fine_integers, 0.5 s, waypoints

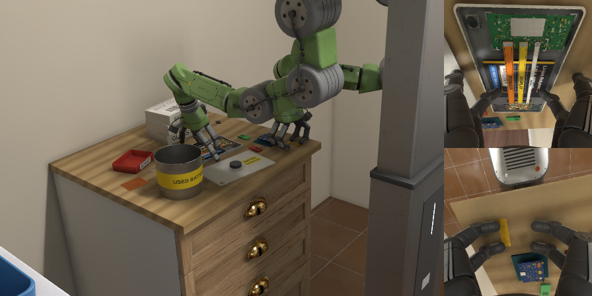R 321 -64 895, 0 0 -100, 15 99 0, 43, tips 19 -32 131, 18 26 130, -18 26 130, -18 -28 130. L 509 132 913, -2 -27 -96, 99 -13 2, 126, tips 19 90 138, 18 -90 139, -18 -36 147, -18 46 148. Base. Camera -632 1231 1628, 63 -65 -41, -74 -67 -6
32076,-6358,89477,-2362,-31321,-34,4270,1855,-3247,13136,1842,2623,13019,-1842,2635,13027,-1842,-2829,13034,50941,13226,91295,22104,19289,-2914,12610,1862,8963,13813,1842,-8973,13904,-1842,-3583,14682,-1842,4558,14833,0,0,0

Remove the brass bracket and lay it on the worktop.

32250,-6335,89325,-2360,-31293,-28,3486,1855,-2641,13087,1842,2656,13079,-1842,2668,13087,-1842,-2643,13126,50526,13150,89213,22233,19441,-2762,12610,1863,8960,13815,1842,-8957,13930,-1842,-3026,14920,-1842,4374,14924,0,-8,1
